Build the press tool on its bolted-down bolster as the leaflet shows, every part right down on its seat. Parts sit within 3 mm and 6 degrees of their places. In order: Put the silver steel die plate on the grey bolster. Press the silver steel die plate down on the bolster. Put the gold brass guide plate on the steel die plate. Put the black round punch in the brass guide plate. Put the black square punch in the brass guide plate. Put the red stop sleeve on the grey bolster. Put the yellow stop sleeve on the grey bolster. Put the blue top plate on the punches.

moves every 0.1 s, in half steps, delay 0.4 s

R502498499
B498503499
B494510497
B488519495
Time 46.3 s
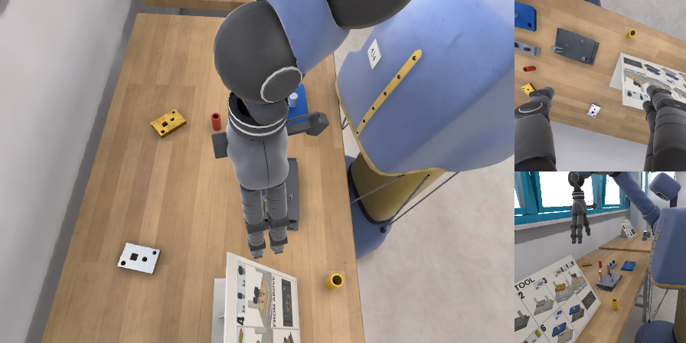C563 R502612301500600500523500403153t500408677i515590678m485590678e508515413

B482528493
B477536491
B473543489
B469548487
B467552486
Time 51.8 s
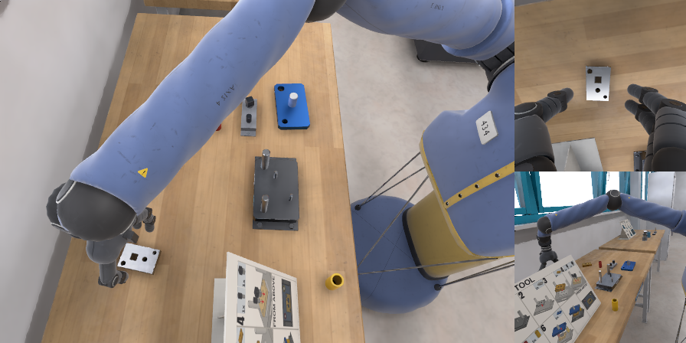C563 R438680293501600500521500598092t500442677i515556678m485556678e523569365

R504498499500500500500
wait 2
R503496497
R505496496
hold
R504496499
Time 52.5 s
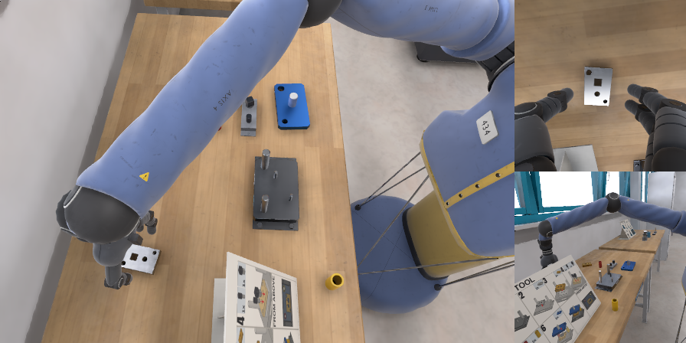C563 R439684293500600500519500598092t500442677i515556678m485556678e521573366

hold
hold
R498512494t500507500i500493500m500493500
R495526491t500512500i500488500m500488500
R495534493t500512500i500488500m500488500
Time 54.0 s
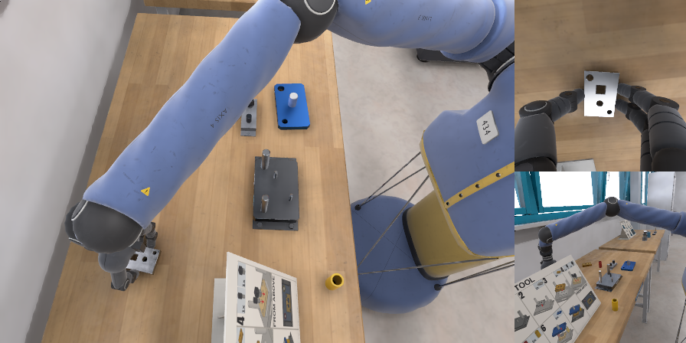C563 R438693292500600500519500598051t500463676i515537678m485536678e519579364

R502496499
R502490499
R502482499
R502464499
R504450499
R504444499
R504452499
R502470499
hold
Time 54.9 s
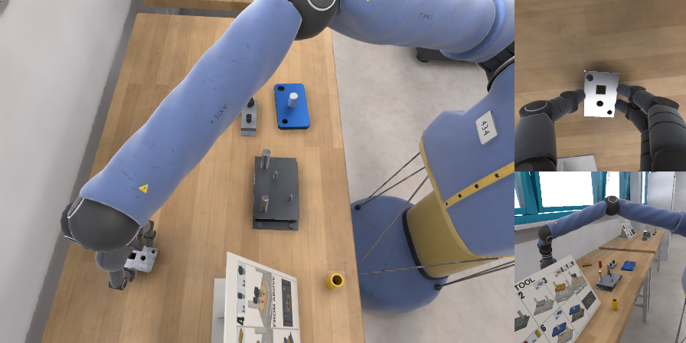C563 R438688292500600500519500598050t500464676i515536678m485536678e520577365

hold
hold
R508476499500504500500
R517458505500510500500
R538444518498520501500
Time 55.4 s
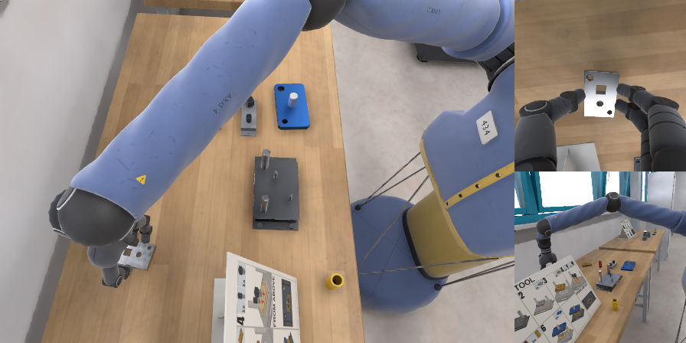C563 R438681292500600500519500598050t500464676i515536678m485536678e522572364

R560442531500528500500
R579450542500536500500
R591462546500542500500
R592468549499544498500e503474595
R594470547501544497500e516460579
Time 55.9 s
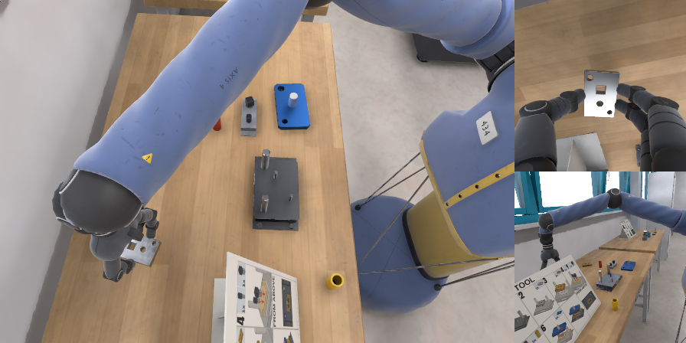C563 R443673294500600499530501595050t500464676i515536678m485536678e523567370

R595472546501544497500e518464574
R597472545501544496500e513478578
R596476548499544496500e518474574
R596478548501544497500e526466567
R598482547501544497500e522478566
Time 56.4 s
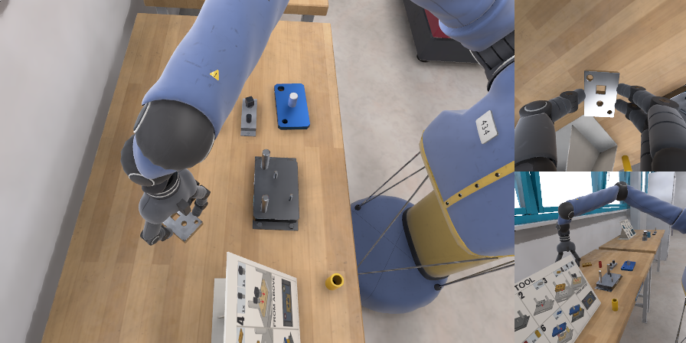C563 R467664307498600500565501576050t500464676i515536678m485536678e525555397

R598486547501544496500e514496569
R598490547501544496500e511504571
R598494547501544496500e523488562
R596496548501544496500e532472554
R595500546501542496500e525486552
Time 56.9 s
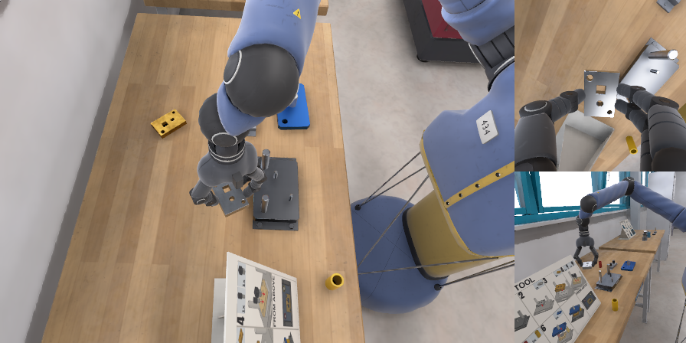C563 R493659321498600499590502543050t500464676i515536678m485536678e531546419

R581518536501532496500e507510544
R559538528501520497500e494526530
R531554514501510497500e481534511
R512558504e474538499
R504546499e479530495
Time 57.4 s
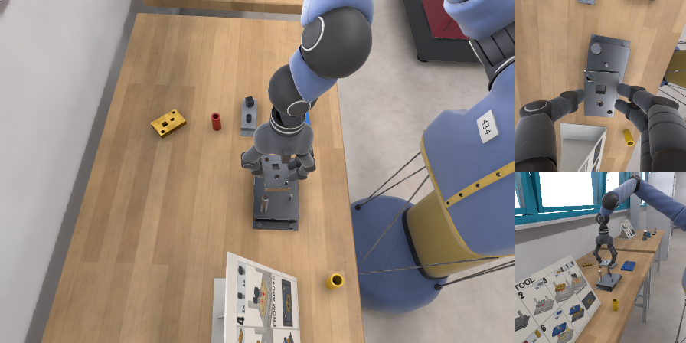C563 R519660334500600499600500504050t500464676i515536678m485536678e538542436

R504528499
R506516498
R504512499
hold
hold
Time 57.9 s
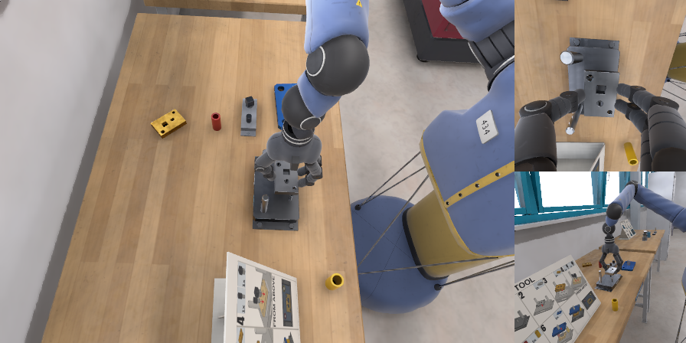C563 R524674337501600500600499498050t500464676i515536678m485536678e534550439

hold
R501494496
R498496494502500499500
R498498494
R499500496
R499500498500498500500
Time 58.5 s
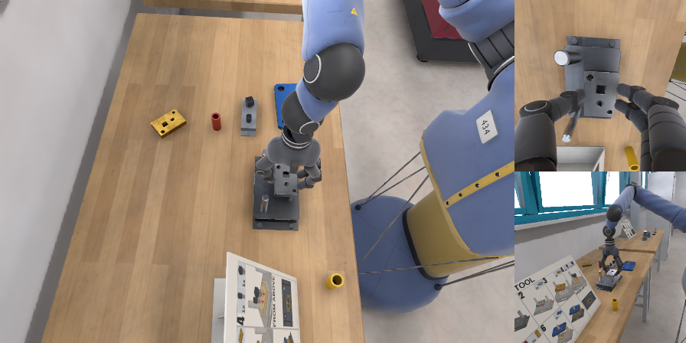C563 R524677337501600500600499498050t500464676i515536678m485536678e532552439

R501502497
R501504497
R504508499
R504516499
R502524499
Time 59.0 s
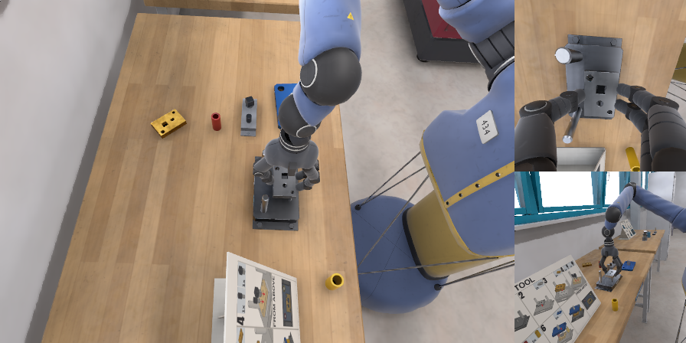C563 R523678337502600500600498498050t500464676i515536678m485536678e531553437

R502526499e489520498
R504520499e492512495
R503506497
hold
R502498499
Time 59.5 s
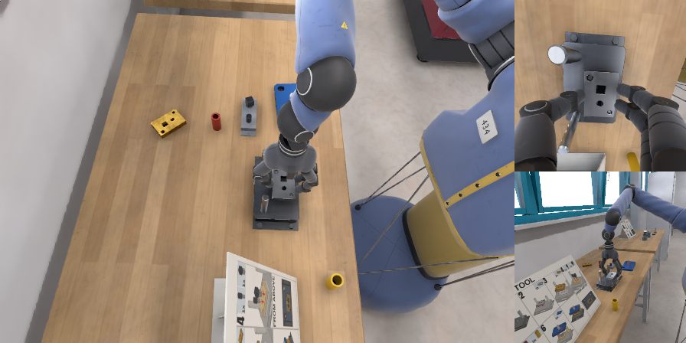C563 R523683337502600500600498499050t500464676i515536678m485536678e529556437

hold
Rt500521494i500483496m500483496
R504482499t500507499i500494499m500494499
R503462497t500499500i500501500m500501500
R501432497t500498500i500502500m500502500
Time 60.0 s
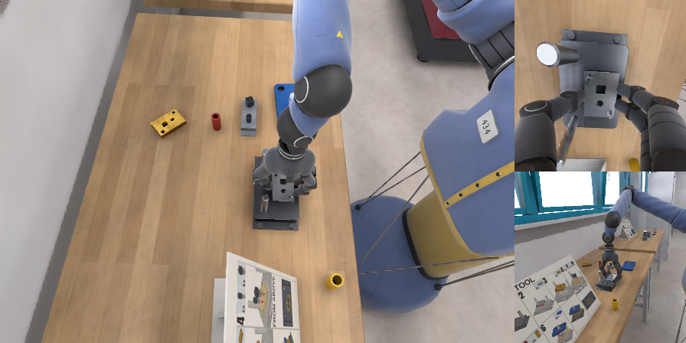C563 R523686337501600500600499499050t500464676i515536678m485536678e528557436

R501410497501500502500t500498500i500503500m500503500e535452515
R494406494t500490500i500510500m500510500e537448508
R483412487501498502500t500483500i500517500m500517500e530456500
R459436475500486500500t500483500i500516500m500516500e515470482
R436464464502472499500
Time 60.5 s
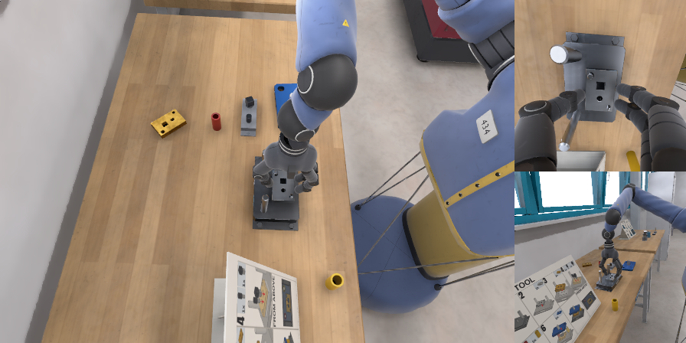C563 R523679337501600500600499499052t500462676i515537678m485537678e531553437

R418484455502462499500
R412494451500458500500m500502500
R412500451499458503500e484502433
R412504451499458503500e487500428
R412506451499456503500
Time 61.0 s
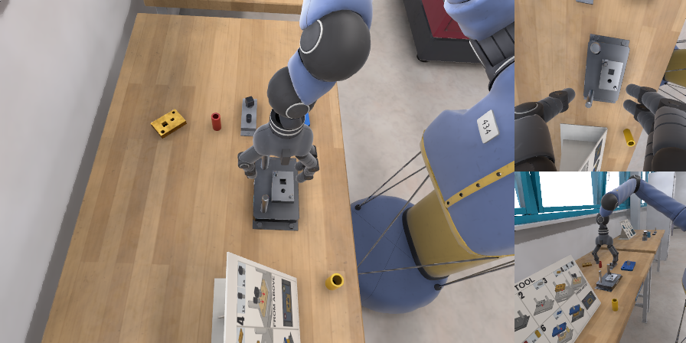C563 R514659332500600500600500510089t500443677i515555678m485555678e537542434

R412510451501456502500
R412516451499458503500
R412518451499458504500
R413520453499456504500
R414522450499456503500e487524407
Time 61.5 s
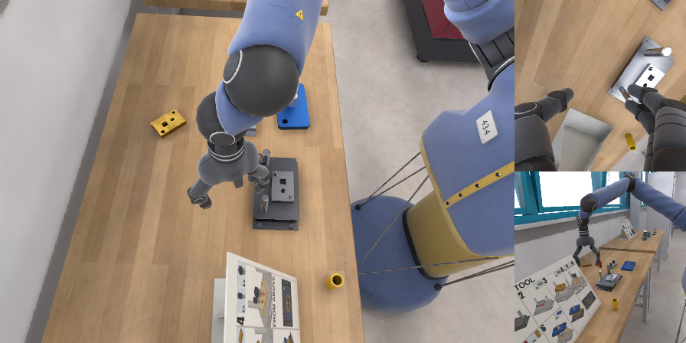C563 R490659319502600500588499548092t500442676i515556678m485556678e533542415

R415524452499458503500
R415526452499458504500e480552409
R415532454499458504500e475572413
R418538455499458503500e471588415
R433550461501466502500e469600426
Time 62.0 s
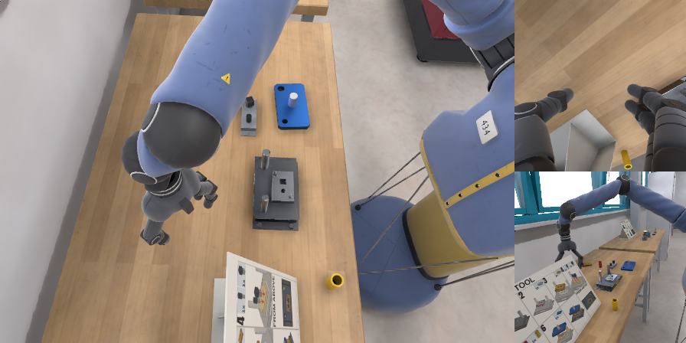C563 R465665306502600500561499579092t500442676i515556678m485556678e530547390

R449558470501476504500e476590439
R472552482499486504500
R491536493499492503500
R500518500
hold
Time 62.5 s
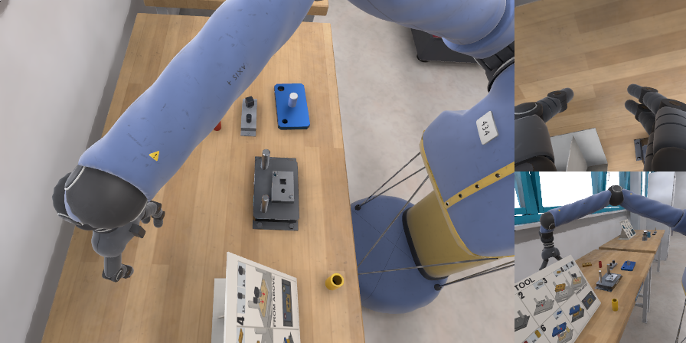C563 R442675294502600500527499596092t500442676i515556678m485556678e524566367

R504502499501500502500
hold
R504496499
R503480501
R503462508
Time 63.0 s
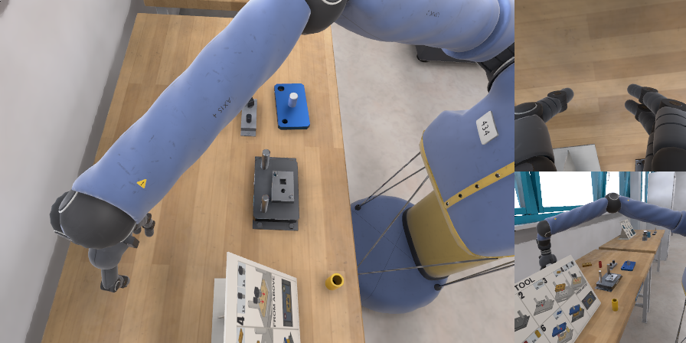C563 R438683291500600500520500598092t500442676i515556678m485556678e522573363

R505454530500494500500
R506454557500488500500
R507472585500480500500e494474577
R506488600500474500500e487486594
R507498606500472500500e492486594
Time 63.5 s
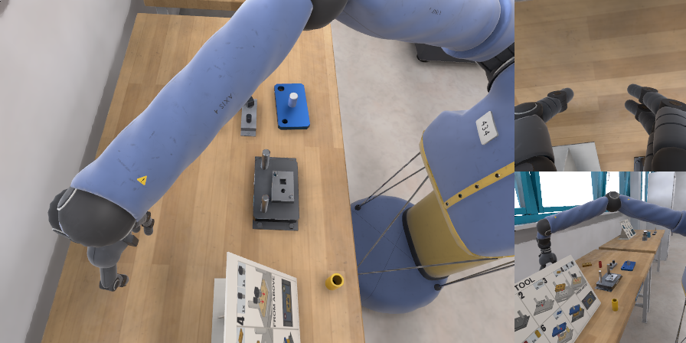C563 R438680292500600500520500598092t500442676i515556678m485556678e523571364

R508496605502472499500e493492592
R510496605501472497500e493502592
R508496604501472497500e501496585
R508498605502470499500e508490580
R510496603502472499500e504504586
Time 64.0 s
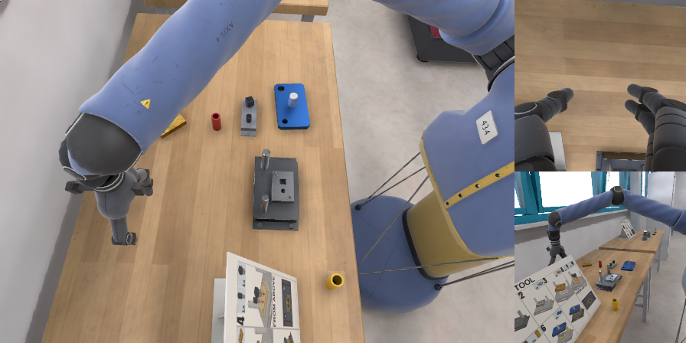C563 R439674315499600500500500600092t500442676i515556678m485556678e522561387

R508496605501472497500e505508585
R507498606501472497500
R508496604502472499500
R509496601502472499500
R510498603500472500500
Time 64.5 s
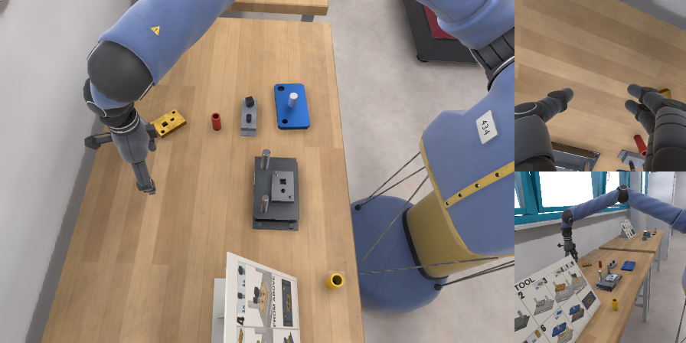C563 R441673344499600500472500596092t500442676i515556678m485556678e523559415

R510506603500472500500
R507522589502478499500e506528564
R506536568502484499500e496544553
R502542542502488499500
R504532516
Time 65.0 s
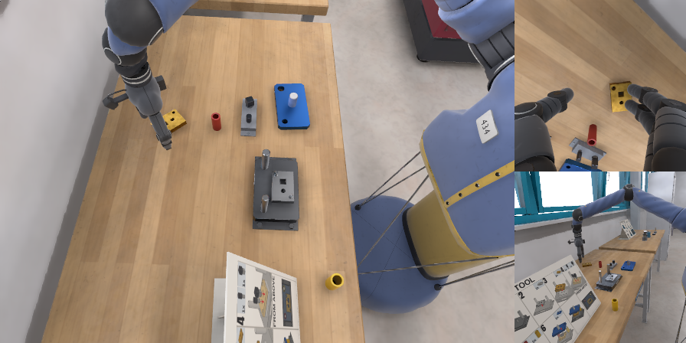C563 R442674373499600500447500585092t500442676i515556678m485556678e529555436

R504516501
R504502499500500500500
hold
R502496499
hold
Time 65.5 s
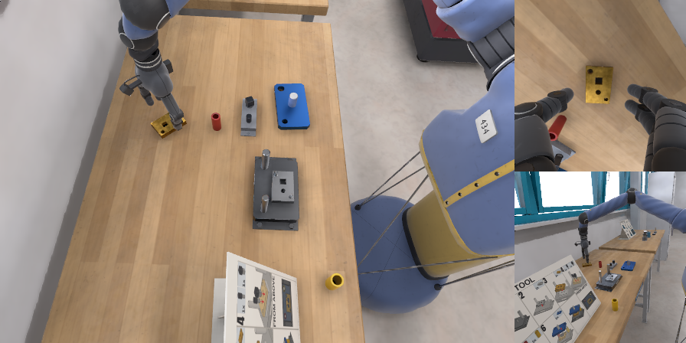C563 R443683390500600500435500576092t500442676i515556678m485556678e531561448

hold
R501496496
hold
hold
hold
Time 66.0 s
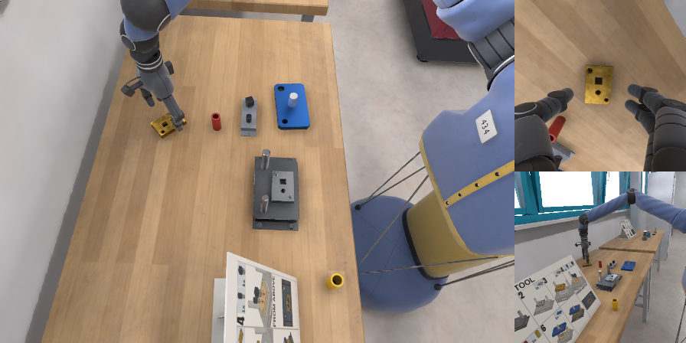C563 R443684390500600500435500576092t500442676i515556678m485556678e530562449

R502510493t500509500i500492500m500492500
R500524487t500512500i500488500m500488500
R500530489t500512500i500488500m500488500
R502530495t500512500i500488500m500488500
R504524499t500512500i500488500m500488500
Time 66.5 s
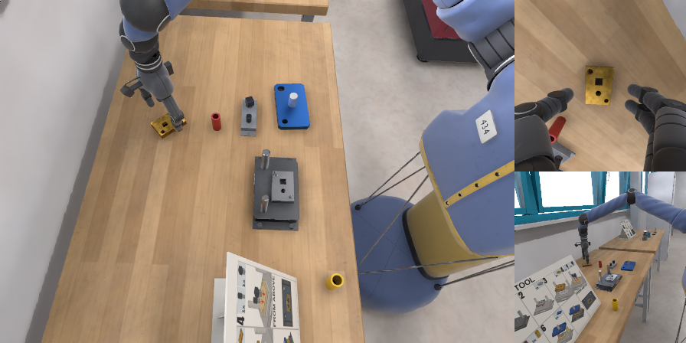C563 R443684390500600500435500576091t500442676i515556678m485556678e530562448

R503514501t500512500i500488500m500488500
R502506499t500503499i500497499m500497499
Rt500512497i500491498m500491498
Rt500523493i500483496m500483496
Rt500527491i500479495m500479495
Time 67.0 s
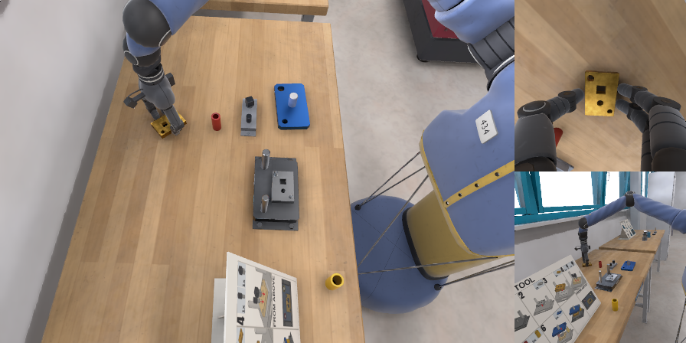C563 R442692388500600500435500576054t500462677i515538678m485538678e528566448

hold
Rt500528491i500477494m500477494
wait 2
R504492499
R504482499
R501466497
R501450497
R504442499
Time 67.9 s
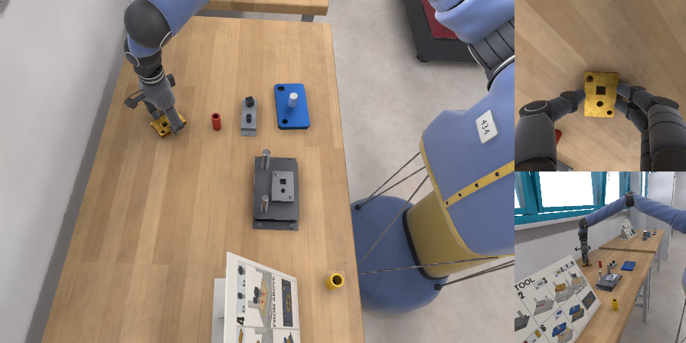C563 R442692388499600500435499576050t500464676i515536678m485536678e528567448

R504448499
R501470497
R501488497
hold
hold
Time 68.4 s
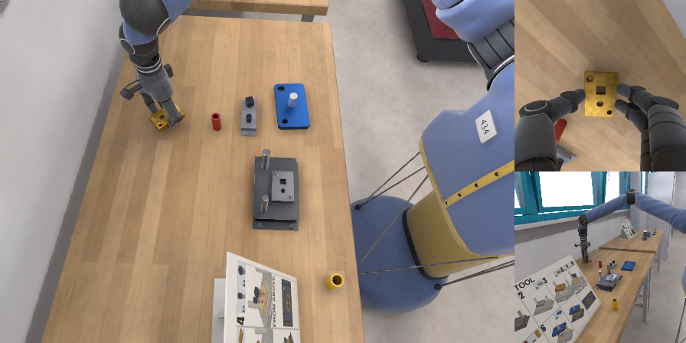C563 R443683388499600500435500576050t500464676i515536678m485536678e530562448

hold
hold
R502492499
R503492501
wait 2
R503494497
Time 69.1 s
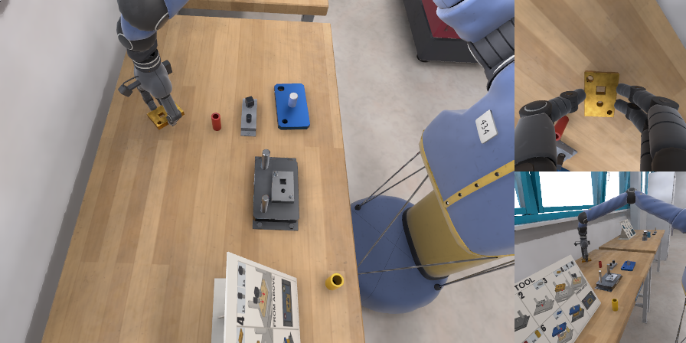C563 R443681388500600500435500576050t500464676i515536678m485536678e530561448

hold
R505484496500502500500
R507468495500506500500
R522452485500520500500
R547442470500538500500
R567442456500554500500
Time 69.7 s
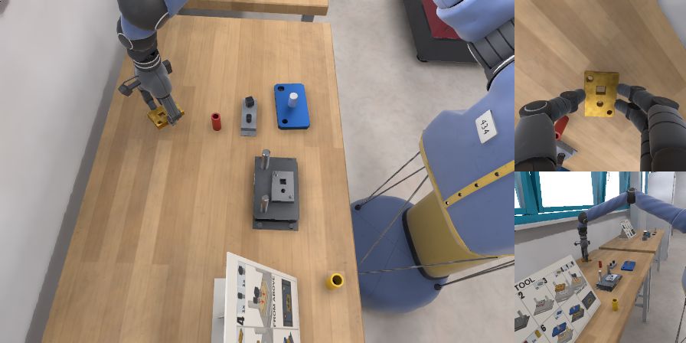C563 R443681388500600500435500576050t500464676i515536678m485536678e531561448

R579452448500566500500e513490519
R584464444499572498500e510496516
R588468443499572498500e507500512
R588470443499572498500e504502511
R586470443499572498500e502500506
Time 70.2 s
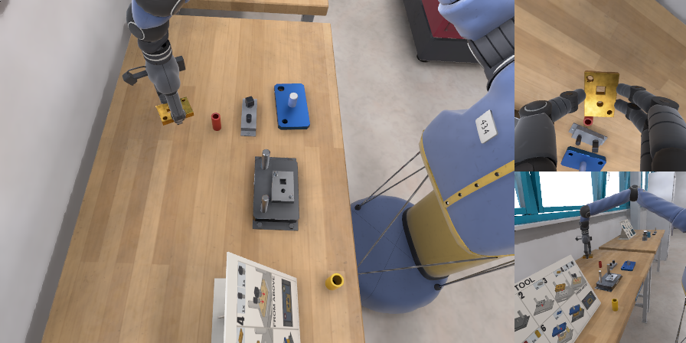C563 R454669381499600500464500593050t500464676i515536678m485536678e535556451

R586474443499570498500e499502503
R588478443499570498500e497504499
R585480441499570498500e496504495
R585484441499570498500e493506492
R588486443499570496500e490506489
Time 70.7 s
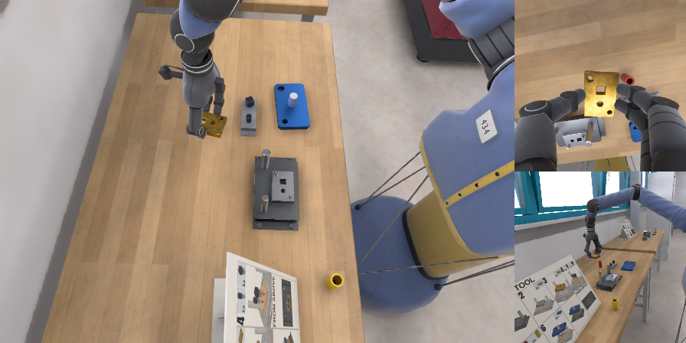C563 R477662367499600500532500595050t500464676i515536678m485536678e537554455

R586490443499568496500e489506487
R584494444499566496500e488506483
R582498445499564496500e497486475
R580500445499564496500e504474469
R570512453499552498500e505472468
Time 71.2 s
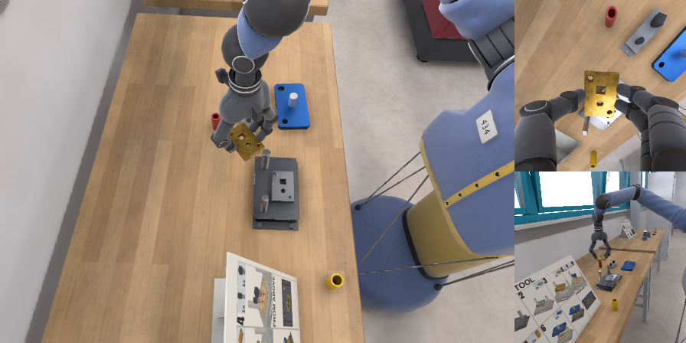C563 R500658352500600499584501554050t500464676i515536678m485536678e537554454

R555532463499532498500e500480470
R535548479499516496500e487508481
R514560491e476532494
R504552499e478534497
R503532497e485524501
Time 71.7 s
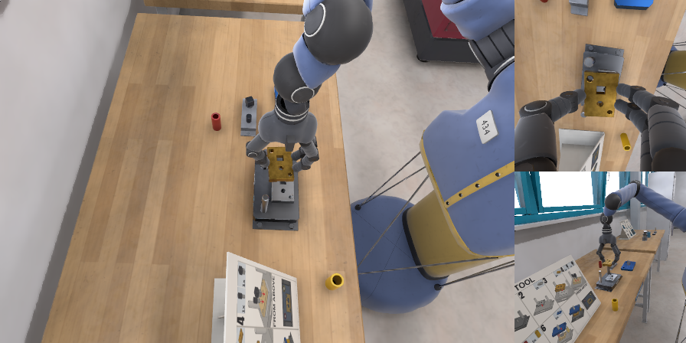C563 R520661339500600499600500502050t500464676i515536678m485536678e537549445

R505518496e490518502
R504512499e492514503
R502506499e495510504
Re499506503
hold
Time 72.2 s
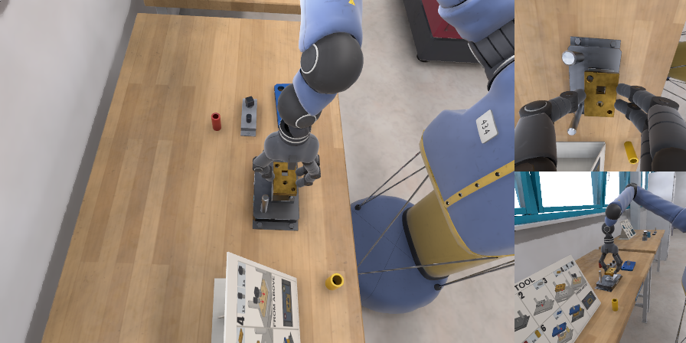C563 R523675337502600498600498498050t500464676i515536678m485536678e532553441

R503494497
hold
hold
hold
R502496499
hold
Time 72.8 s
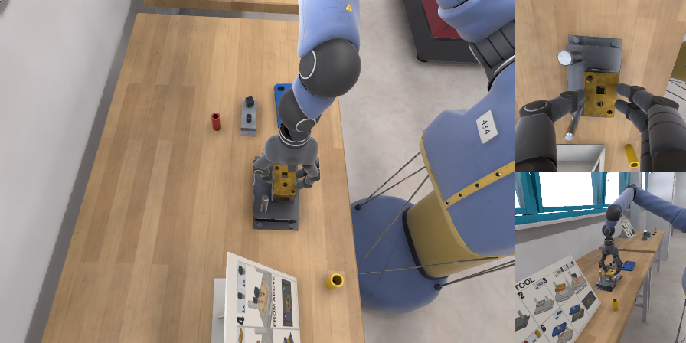C563 R523677337502600498600498498050t500464676i515536678m485536678e531555441

R501496497
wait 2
R502496499
R502500499502502499500
R503502497
R503502497
R502504499
R502508499
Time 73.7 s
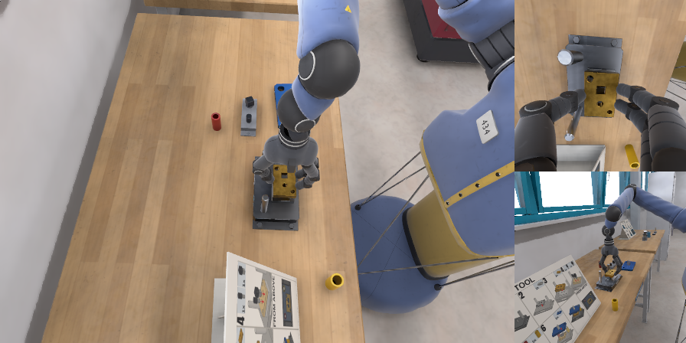C563 R523677337502600498600498498050t500464676i515536678m485536678e531555441

R502512499
R501512497
hold
hold
R502500499t500521494i500483496m500483496
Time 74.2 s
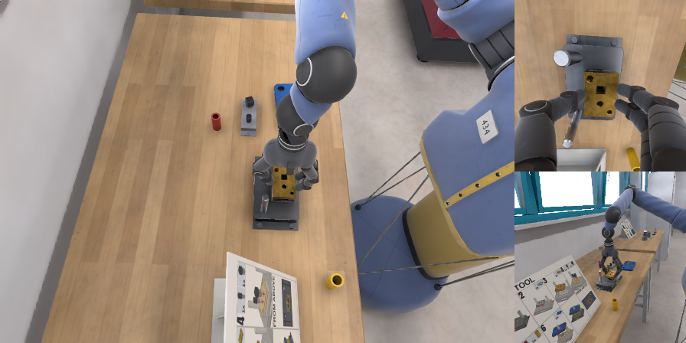C563 R523680337502600499600498497050t500464676i515536678m485536678e530557440

R502498499t500507499i500494499m500494499
R502496499t500499500i500501500m500501500
R502494499501500502500t500498500i500502500m500502500
R503488497501500504500t500497500i500503500m500503500
R503482497501500504500t500496500i500503500m500503500
R504474499501500504500t500493500i500506500m500506500
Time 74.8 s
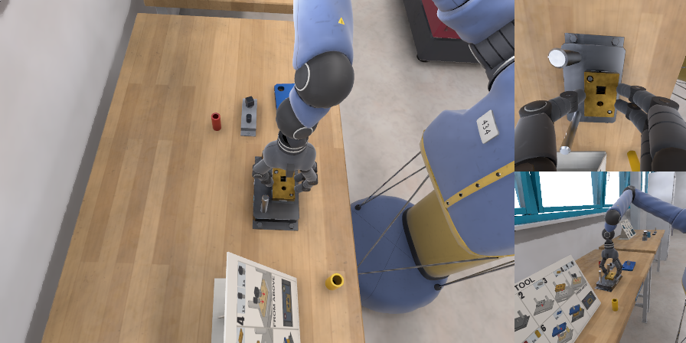C563 R523682337502600499600498497051t500463676i515536678m485537678e529558440

R504468499i500505500m500505500e513478502
R504468499m500503500
R501476497
R501486497
hold
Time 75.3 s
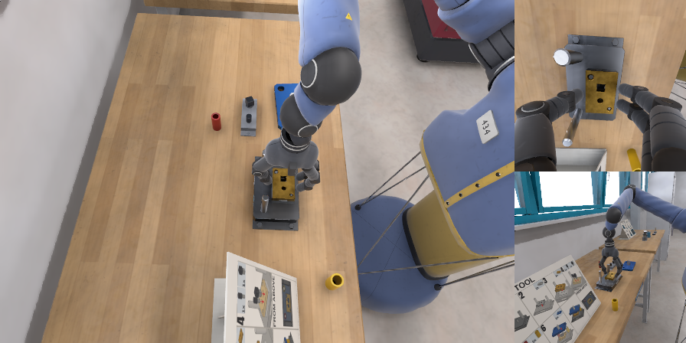C563 R523678337499600500600501497061t500458676i515541678m485541678e530556439

hold
hold
R502482499t500508500i500492500m500492500
R502462499t500512500i500488500m500488500
R498444507t500512500i500488500m500488500
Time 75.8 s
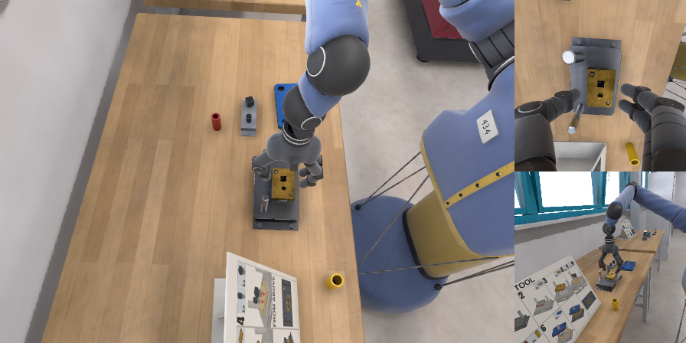C563 R523674337499600500600501497067t500454676i515544678m485544678e532552439

R493436522t500511500i500488500m500488500
R482446545t500502500i500498500m500498500e533480545
R473466565t500511497i500491498m500491498e538484557
R467484580t500502500i500499500m500499500e547474559
R464494588502500499500t500509498i500492498m500492498e545482560
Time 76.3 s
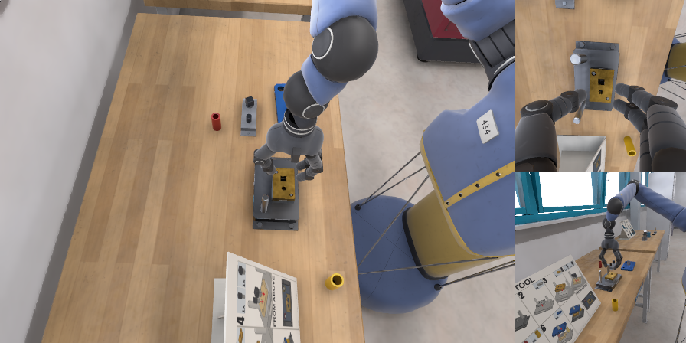C563 R523665339499600499600501497044t500466676i515533678m485532678e535549442

R464496590t500499502i500499501m500499501e535504566
R463500590t500505499i500495499m500495499e527518569
R463506590t500514495i500489497m500489497e524522566
R466512587t500498501i500501501m500501501e522526560
R468524582e517530553
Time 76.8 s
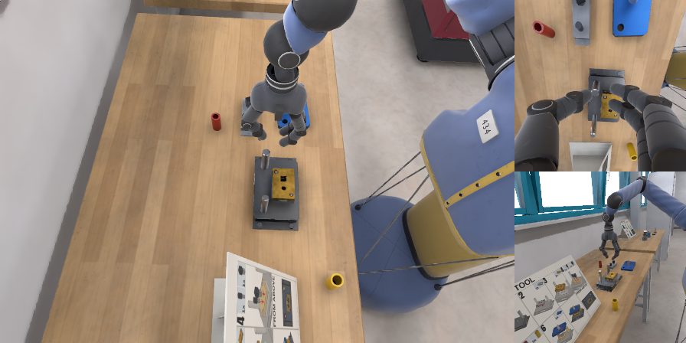C563 R514659359500600500600500498026t500476675i515524677m485524677e547542457

R470538575e510534545
R476552558e500538536
R483558542m500501500e492540526
R491548522e487534517
R498532507e486536514
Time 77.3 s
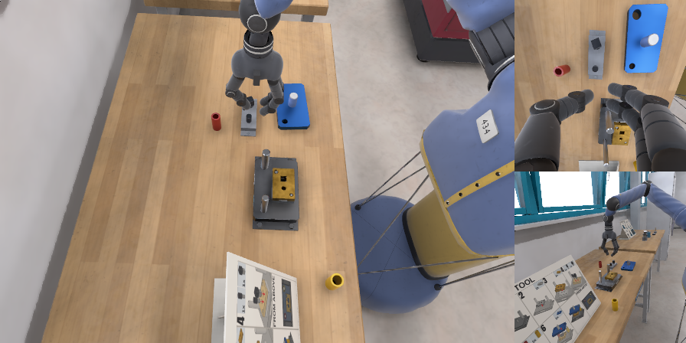C563 R504663383500600499600500498025t500476676i515523678m485523678e554549475

R503516501e489528510
hold
hold
hold
R500510487t500504500i500496500m500496500
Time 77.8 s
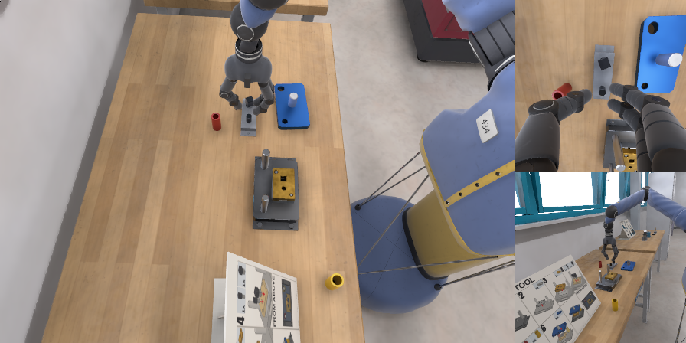C563 R500676392500600500600500497028t500474677i515524678m485524678e552558481

R498524482t500505500i500495500m500495500
R500532487t500505500i500495500m500495500
R502530495t500505500i500495500m500495500
R504524499500500500500t500505500i500495500m500495500
R504516499t500505500i500495500m500495500
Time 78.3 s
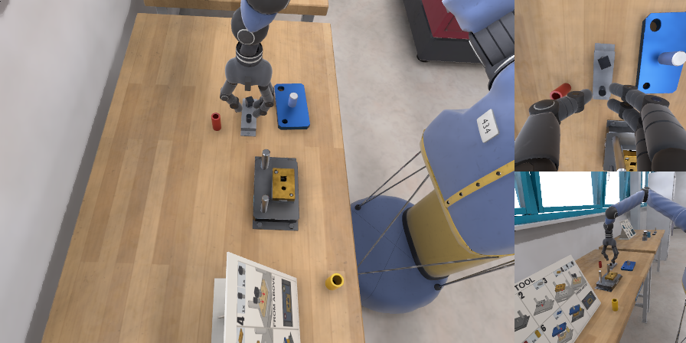C563 R500678390499600500600501497024t500476677i515523678m485523678e551559481

Rt500505500i500495500m500495500
Rt500505500i500495500m500495500
Rt500505500i500494500m500494500
Rt500499500i500499500m500494500
Rt500502499i500498499m500498499
